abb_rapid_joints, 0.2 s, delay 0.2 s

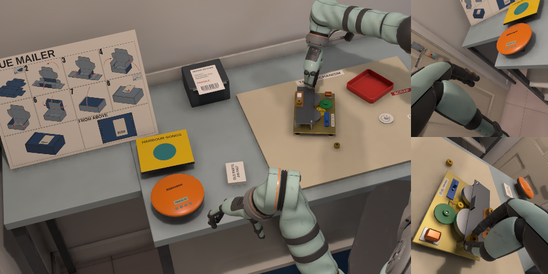R joints 29 63 -23 49 139 -107 -74, 411 -513 66, 1 0 -100, 10 99 0, 4, tips 13 27 104, 14 50 104, 5 37 53. L joints 18 -5 -19 131 43 -146 74, 392 102 194, 0 0 -100, -100 0 0, 81, tips 13 10 103, 18 -89 104, 3 -89 105. Torso joints 330. Base. Camera 83 775 1222, 33 -62 -71, -92 -39 -8
T_ROB_R: MoveAbsJ [28.8,62.5,-22.8,48.9,139.1,-106.7,-74.3], vmax, fine, tool0;
T_ROB_R: g_MoveTo 4.2;
T_ROB_R: Set_thumb [13.2,27.2,104.2];
T_ROB_R: Set_index [13.7,50.4,104.5];
T_ROB_R: Set_middle [5.0,37.5,52.6];
T_ROB_L: MoveAbsJ [18.4,-5.4,-19.1,131.1,43.0,-146.0,73.6], vmax, fine, tool0;
T_ROB_L: g_MoveTo 80.6;
T_ROB_L: Set_thumb [12.8,10.3,103.3];
T_ROB_L: Set_index [17.8,-89.0,104.3];
T_ROB_L: Set_middle [3.4,-89.5,105.3];
Set_torso [329.9];
Set_base [0.0,0.0,0.0];

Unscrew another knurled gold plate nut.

T_ROB_R: MoveAbsJ [11.4,69.1,-16.1,69.6,129.1,-72.4,-53.7], vmax, fine, tool0;
T_ROB_R: g_MoveTo 8.7;
T_ROB_R: Set_thumb [13.1,24.6,104.3];
T_ROB_R: Set_index [13.5,52.9,104.5];
T_ROB_R: Set_middle [5.0,37.6,52.6];
T_ROB_L: MoveAbsJ [18.4,-5.4,-19.1,131.1,43.0,-146.1,73.6], vmax, fine, tool0;
